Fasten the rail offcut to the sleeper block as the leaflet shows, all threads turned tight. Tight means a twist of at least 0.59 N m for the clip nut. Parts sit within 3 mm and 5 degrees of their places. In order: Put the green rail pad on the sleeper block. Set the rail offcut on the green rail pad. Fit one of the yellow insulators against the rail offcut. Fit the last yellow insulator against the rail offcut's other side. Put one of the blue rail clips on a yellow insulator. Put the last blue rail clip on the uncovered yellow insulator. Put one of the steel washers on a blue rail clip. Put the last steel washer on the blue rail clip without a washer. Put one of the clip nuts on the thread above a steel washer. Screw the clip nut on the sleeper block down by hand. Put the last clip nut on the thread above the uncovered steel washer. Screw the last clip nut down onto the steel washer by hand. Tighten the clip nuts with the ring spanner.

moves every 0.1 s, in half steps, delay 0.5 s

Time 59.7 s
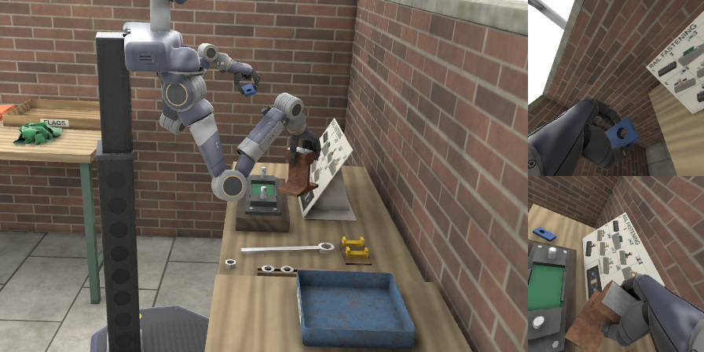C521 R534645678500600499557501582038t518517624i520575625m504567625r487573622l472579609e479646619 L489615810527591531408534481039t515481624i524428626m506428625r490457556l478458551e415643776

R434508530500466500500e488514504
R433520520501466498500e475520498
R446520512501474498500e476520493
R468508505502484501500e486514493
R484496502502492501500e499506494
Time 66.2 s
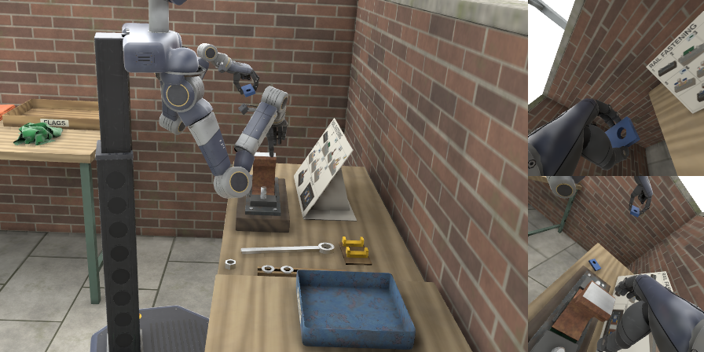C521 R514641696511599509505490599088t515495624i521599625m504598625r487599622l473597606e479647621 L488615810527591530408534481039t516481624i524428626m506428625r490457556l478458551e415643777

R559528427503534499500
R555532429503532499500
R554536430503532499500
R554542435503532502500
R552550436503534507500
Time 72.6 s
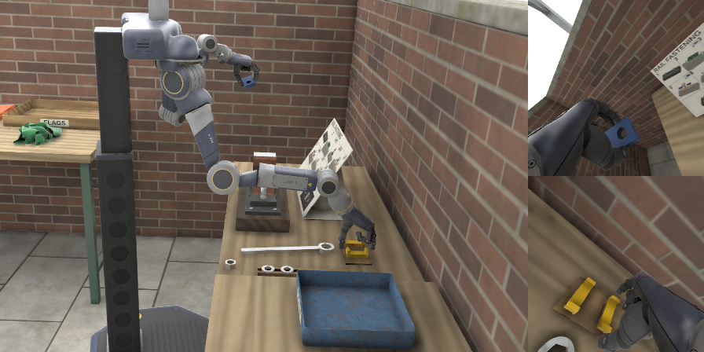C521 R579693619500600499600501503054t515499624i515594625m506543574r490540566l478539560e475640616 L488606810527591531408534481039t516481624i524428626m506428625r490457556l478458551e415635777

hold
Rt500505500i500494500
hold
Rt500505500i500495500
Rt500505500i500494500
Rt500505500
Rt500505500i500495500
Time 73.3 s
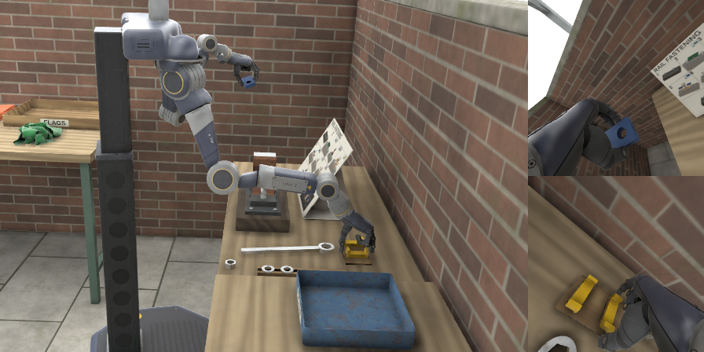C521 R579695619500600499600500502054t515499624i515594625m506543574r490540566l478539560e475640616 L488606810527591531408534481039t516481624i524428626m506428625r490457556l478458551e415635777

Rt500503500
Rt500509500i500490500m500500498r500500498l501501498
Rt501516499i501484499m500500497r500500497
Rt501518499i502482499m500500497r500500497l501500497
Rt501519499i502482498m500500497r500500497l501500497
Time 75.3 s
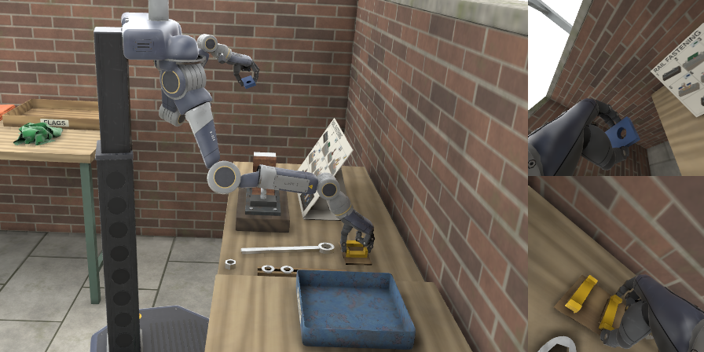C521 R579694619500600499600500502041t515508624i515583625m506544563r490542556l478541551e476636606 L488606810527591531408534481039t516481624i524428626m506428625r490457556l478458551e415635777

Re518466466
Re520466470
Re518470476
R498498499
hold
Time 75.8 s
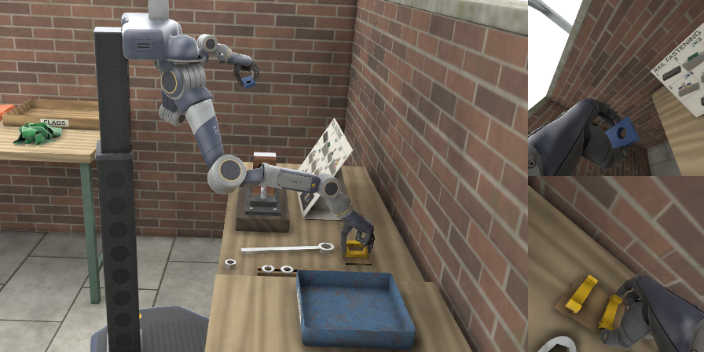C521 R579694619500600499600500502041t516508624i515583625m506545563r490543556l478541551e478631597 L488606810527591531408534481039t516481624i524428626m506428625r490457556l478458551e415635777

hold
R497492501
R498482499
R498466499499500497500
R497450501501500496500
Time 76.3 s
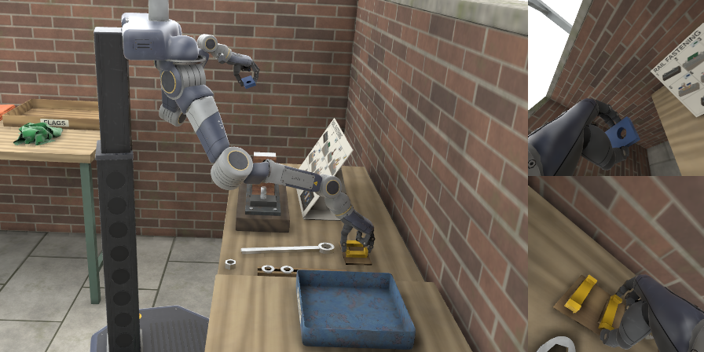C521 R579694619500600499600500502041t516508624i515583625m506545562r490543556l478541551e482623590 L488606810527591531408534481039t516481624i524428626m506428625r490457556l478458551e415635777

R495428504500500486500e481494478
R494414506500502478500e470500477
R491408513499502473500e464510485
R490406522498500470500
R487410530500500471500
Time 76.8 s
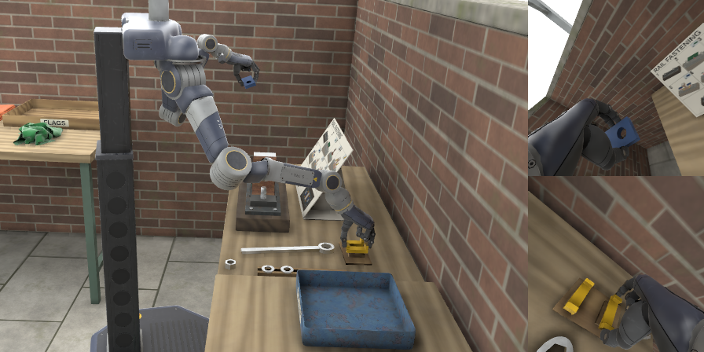C521 R579689619501600499600499502041t516508624i515583625m506545562r490543556l478541551e481623589 L488606810527591531408534481039t516481624i524428626m506428625r490457556l478458551e415635777

R485414536502500472500
R480418544503500473500
R475424551504500476500e483520518
R468432558506500484500t500519499
R462442564506498492500
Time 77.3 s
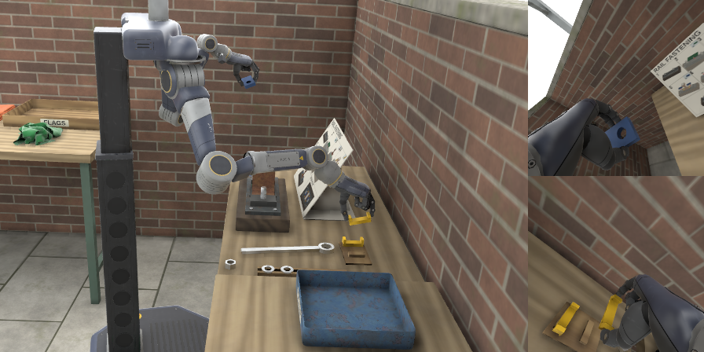C521 R578665623524597498597476502041t516508624i515583625m506545562r490543556l478541551e472624585 L488606810527591531408534481039t516481624i524428626m506428625r490457556l478458551e415635777

R455452566507498497500
R449460569509498501500e513510521
R443470567508498503500e512510522
R437480568508498503500e504516529
R432490565509498504500e495520533
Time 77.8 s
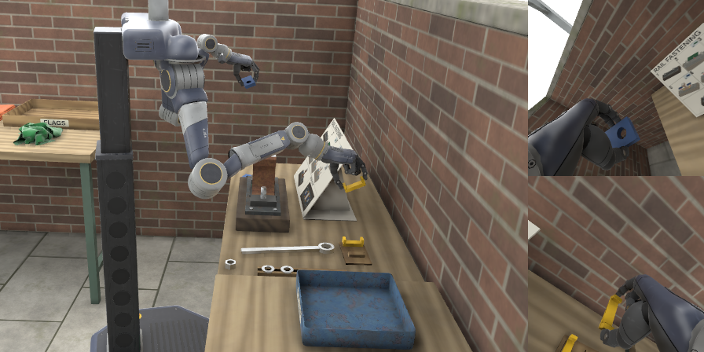C521 R572644637543590502590457500041t515508624i515583625m506545562r490543556l478541551e466631589 L488606810527591531408534481039t516481624i524428626m506428625r490457556l478458551e415634777

R429498563508498506500e489522534
R426506559508498506500e481524535
R424514555508498506500e471524536
R422520551507498507500e463524533
R422524548506498509500e463520530
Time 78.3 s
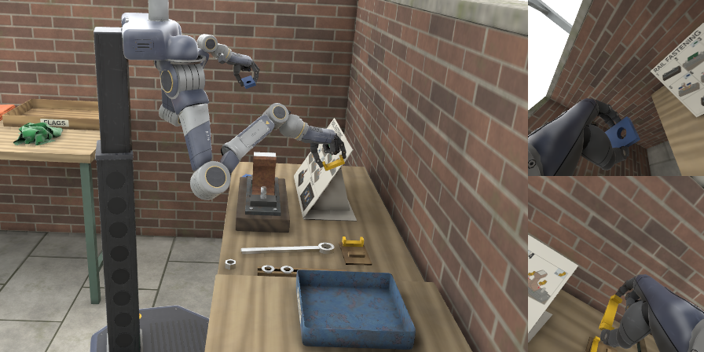C521 R557635657542590510591458499041t515508625i515583625m506545562r490543556l478541551e467635596 L488606810527591531408534481039t516481624i524428626m506428625r490457556l478458551e415635777

R424532545503500514500e474516528
R427540540498500518500e483512529
R428546538495498521500
R432554534493498524500
R437562530489500524500
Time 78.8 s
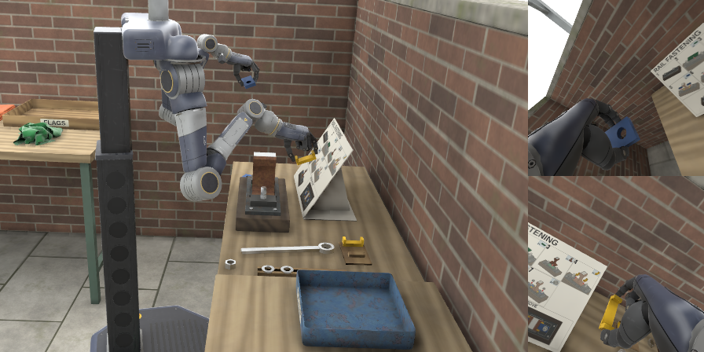C521 R536639674537591517593463497041t515508625i515583625m506545562r490543556l478541551e460642605 L488606810527591531408534481039t516481624i524428626m506428625r490457556l478458551e415635777

R444568525486500524500
R456574519484500523500
R471572512487500520500
R482554505491500513500
R492534502494500508500
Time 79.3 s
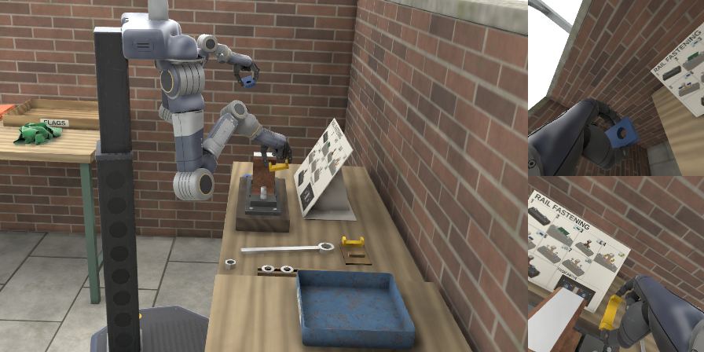C521 R516652685519597514598481498041t515508625i515583625m506545562r490543556l478541551e454645613 L488606810527591531408534481039t516481624i524428626m506428625r490457556l478458551e415635777

R496516499
R497504498499500502500
R499500497
hold
hold
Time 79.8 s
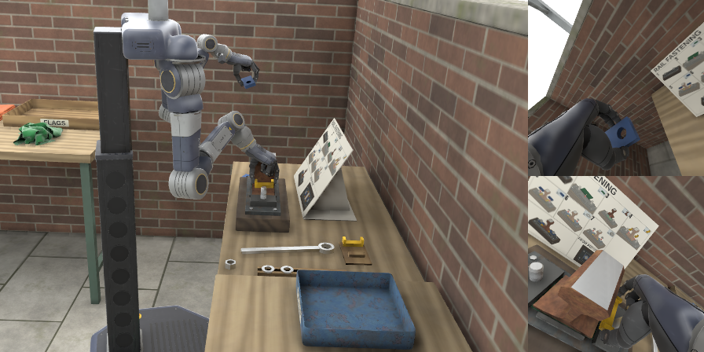C521 R507669689502600502600498499041t515508625i515583625m506545562r490543556l478541551e450647620 L488606810527591530408534481039t516481624i524428626m506428625r490457556l478458551e415635777

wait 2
R498502499
R497508501
R496514502t502519498
R498518503499500502500
R499516502
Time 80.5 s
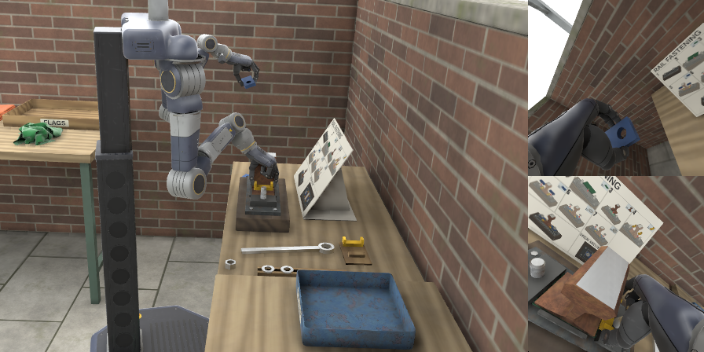C521 R507671689501600501600499499041t515508625i515583625m506545562r490543556l478541551e448647622 L488606810527591531408534481039t516481624i524428626m506428625r490457556l478458551e415635777

R497514501
R499514497
R499512497
R498510496
R498508496
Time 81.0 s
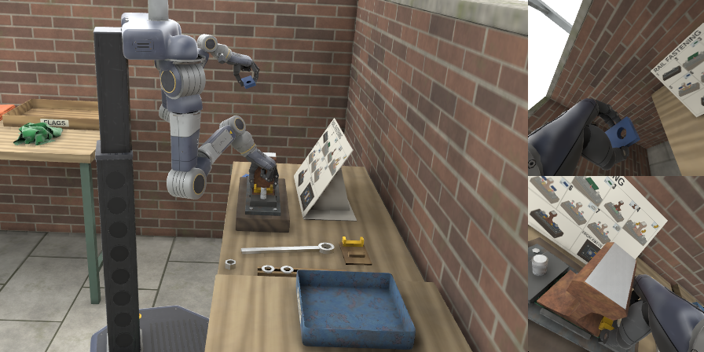C521 R507674690500600500600500499041t516508624i515583625m506545562r490543556l478541551e448647622 L488606810527591531408534481039t516481624i524428626m506428625r490457556l478458551e415635777

R499506497
R498506499
hold
hold
hold
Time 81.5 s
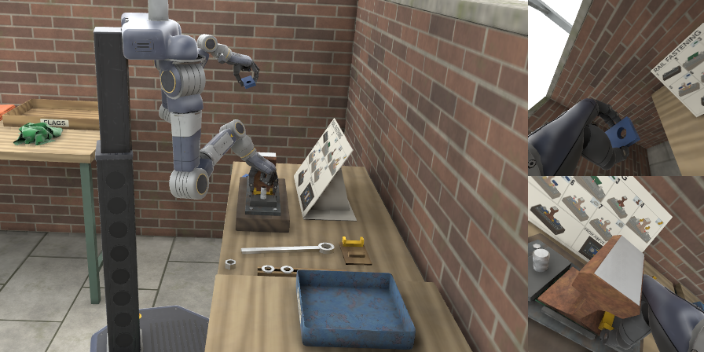C521 R507678690500600500600500499041t516508624i515583625m506545562r490543556l478541551e451647619 L488606810527591531408534481039t516481624i524428626m506428625r490457556l478458551e415635777

Rt500509500i500491500
Rt500501500i500500501
Rt500499500i500502500
Rt500497500i500502500
Rt500496500i500503500
Rt500493500i500508500m500499503r500499502l500499501
Rt500495500i500507500m500499506r500496503l500498505
Rr500499505
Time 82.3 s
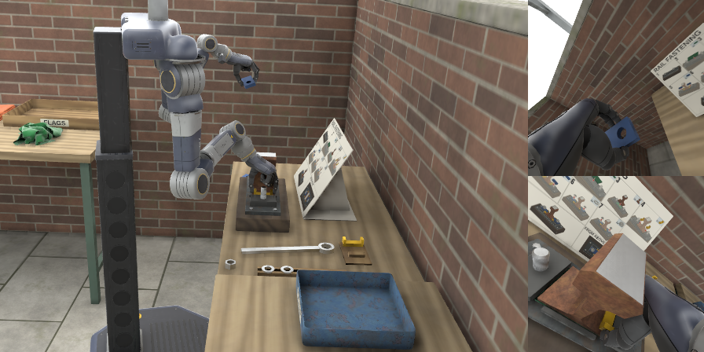C521 R507679691500600500600500499043t515507624i515585626m506545562r490543556l478541551e451647619 L488606810527591530408534481039t516481624i524428626m506428625r490457556l478458551e415635777

Rm500500506r500499504
Rm500500505r500501505l501500502
Rm500499505l501500502
Rr500501503
Rr500500502l500500502
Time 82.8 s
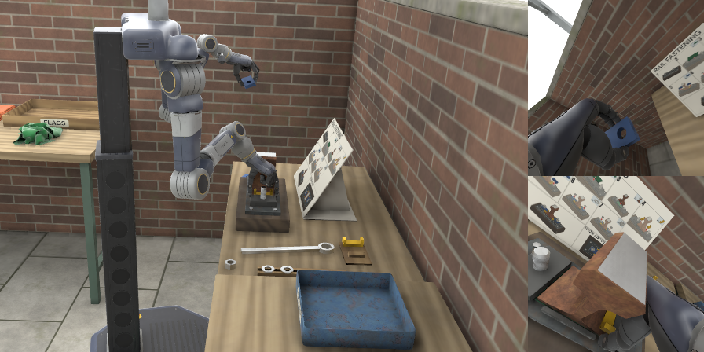C521 R507679691500600500600500499053t515500624i515593626m506544567r490540558l478540554e451647619 L488606810527591531408534481039t516481624i524428626m506428625r490457556l478458551e415635777

R498492496l500500502
R499482497r500499501e486504510
R506464494503498495500r500499501e487502508
R519442489509498490500e499500497
R541430482515500481500e523494472
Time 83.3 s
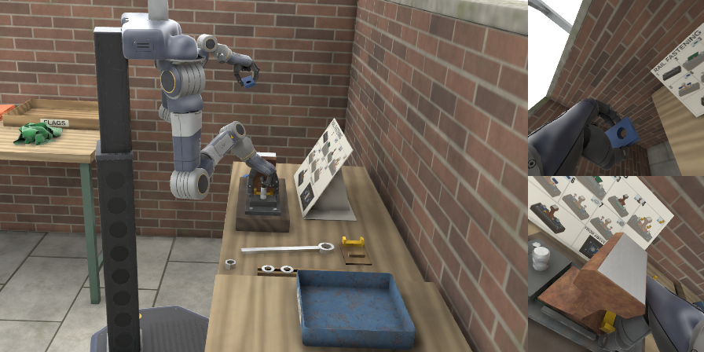C521 R507679691500600500600500499053t515500624i515594626m506543574r490541564l479539558e451647619 L488606810527591531408534481039t516481624i524428626m506428625r490457556l478458551e415635777

R561434474519500472500e544482443
R574446465518500466500e545474426
R583460459516500465500e534472429
R587470457511500469500e522476442
R589478454504500476500e517480463
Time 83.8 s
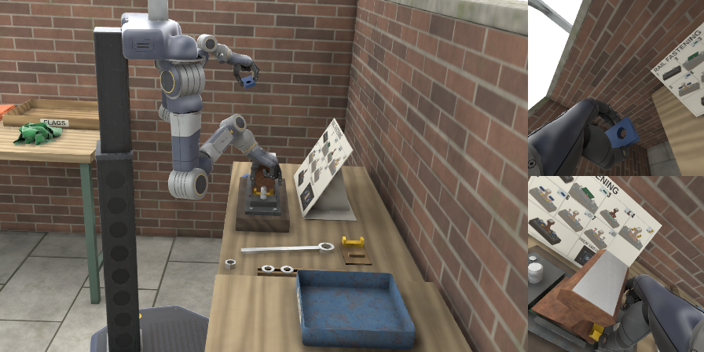C521 R512667689508599506600492500053t515500624i515594626m506543574r490540566l478539559e451647618 L488606810527591530408534481039t516481624i524428626m506428625r490457556l478458551e415635777

R591486451498502484500e520484477
R591492448495502489500e528482480
R588498444493502493500
R586504440492502494500
R581512434492502494500
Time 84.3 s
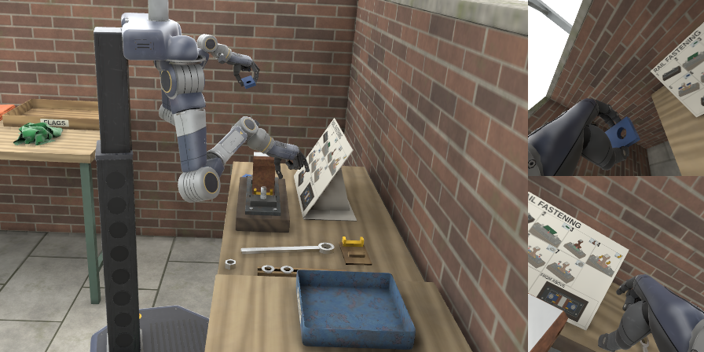C521 R536656679535592518593464498053t515500624i515594626m506543574r490540566l478539559e460640601 L488606810527591531408534481039t516481624i524428626m506428625r490457556l478458551e415635777

R574518429493500496500e525472471
R567528425491500503500e530464467
R560540422488502514500e540458469
R550554425490502525500e549452473
R539566432493500536500e556446478
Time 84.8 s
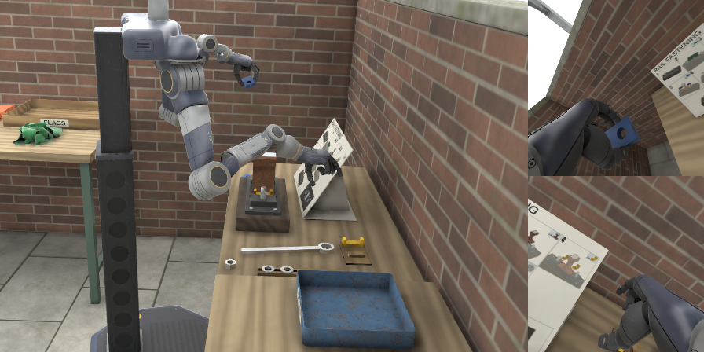C521 R562657663542590511591458499053t515500624i515594626m506543574r490540566l478539559e468634596 L488606810527591531408534481039t516481624i524428626m506428625r490457556l478458551e415635777

R526570443493500539500e558448489
R516572458496500538500e554458505
R507560476499500531500e543472515
R501536488499500519500
R498518496499500509500
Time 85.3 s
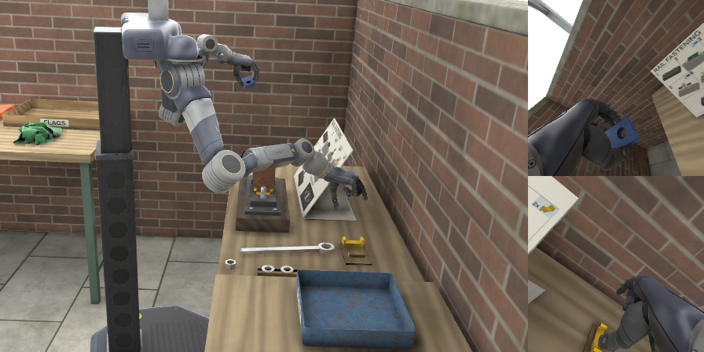C521 R576668644529596503596471502053t515500624i515594626m506543574r490540566l478539559e477625589 L488606810527591531408534481039t516481624i524428626m506428625r490457556l478458551e415635777

R497506498499500504500
hold
R498500499
hold
hold
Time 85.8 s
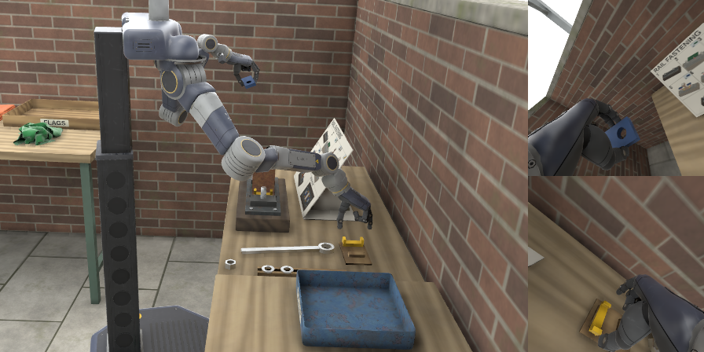C521 R579684636501600500600499503053t515500624i515594626m506543574r490540566l478539559e489615589 L488606810527591531408534481039t516481624i524428626m506428625r490457556l478458551e415635777

hold
hold
hold
R498506499
R497516501
R497528501
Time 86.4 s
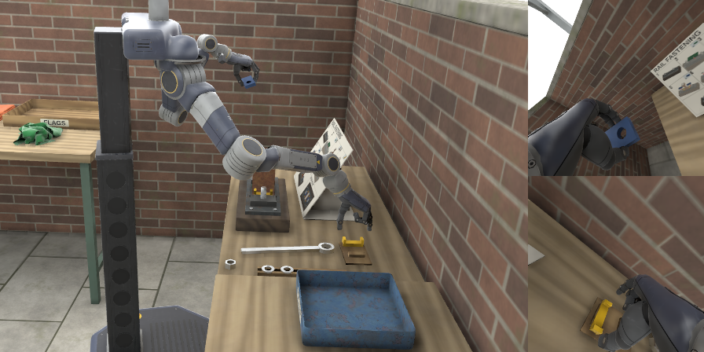C521 R579684636500600500600500502053t515500624i515594626m506543574r490540566l478539559e490615590 L488606810527591531408534481039t516481624i524428626m506428625r490457556l478458551e415635777

R497534501
R497530501
R497524501
R498516499
R498508499
R498502499
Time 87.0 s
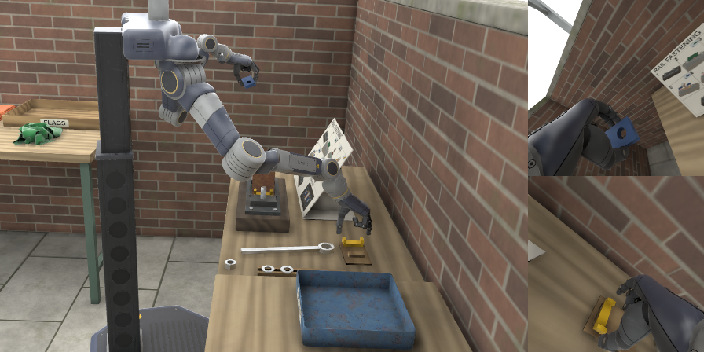C521 R579690636500600500600500502053t515500624i515594626m506543574r490540566l478539559e490617592 L488606810527591531408534481039t516481624i524428626m506428625r490457556l478458551e415635777

hold
hold
hold
hold
R497498501
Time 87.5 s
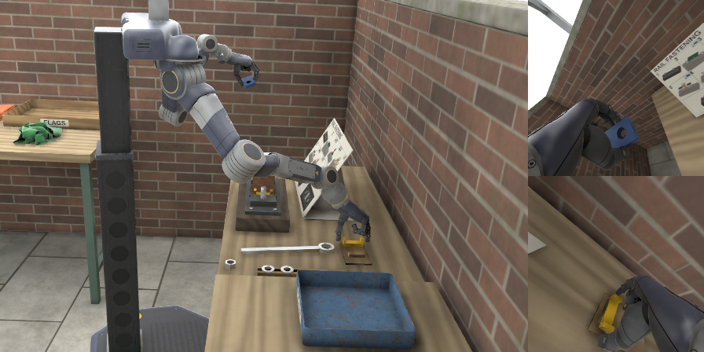C521 R579694637500600500600500502053t515500624i515594626m506543574r490540566l478539559e489619594 L488606810527591531408534481039t516481624i524428626m506428625r490457556l478458551e415635777

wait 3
Rt500505500i500497500
hold
Rt499505500i500497500
Rt499505500i500497500
Rt500505500i500497500
Rt500505500i500497500
Rt500504500i500497500
Rt500499500i500501500
Rt501506500i501495500m500500499r500500499
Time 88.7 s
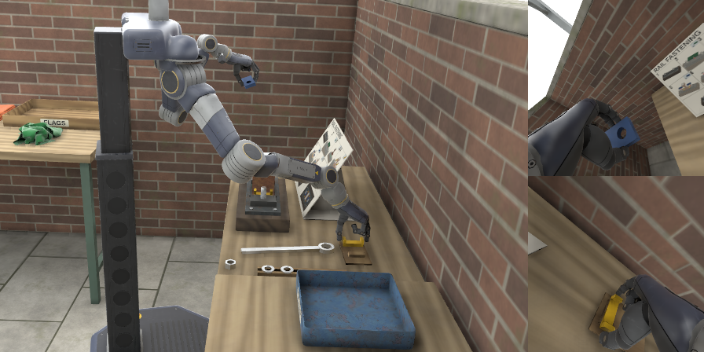C521 R579694637500600500600500502047t515504624i515591626m506543574r490540566l478539559e489619594 L488606810527591531408534481039t516481624i524428626m506428625r490457556l478458551e415635777

Rt501513500i501488500m500500497r500500497l501500497
Rt501518498i501483499
Rm500500497r500500497
Rt501517498i501482499m500500497r500500497l501500498
Rm500500497l500500498
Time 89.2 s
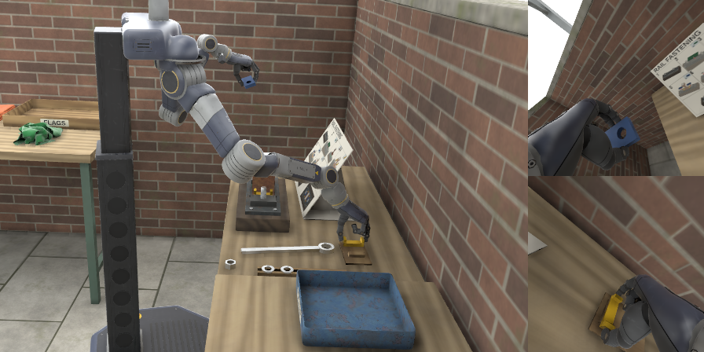C521 R579694637500600500600500502042t515509624i515588626m506543574r490540566l478539559e489619594 L488606810527591531408534481039t516481624i524428626m506428625r490457556l478458551e415635777

Rm500500497r500500497l500500498
Rm500500497r500500497l500500498
hold
Rm500500497r500501498l500501498
Re487522513
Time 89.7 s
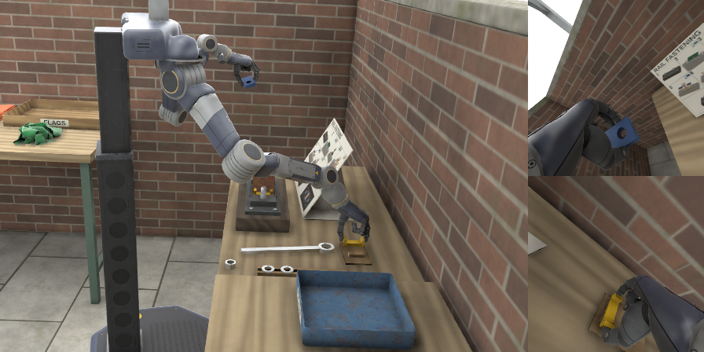C521 R579694637500600500600500502038t515511624i515587626m506543569r490540561l479539555e489619594 L488606810527591531408534481039t516481624i524428626m506428625r490457556l478458551e415635777

Re475540522
Rm500501499r499501499l500501499e474542528
Re477538530
Re479534532
Rm500501499r500501499l500501499e479530534
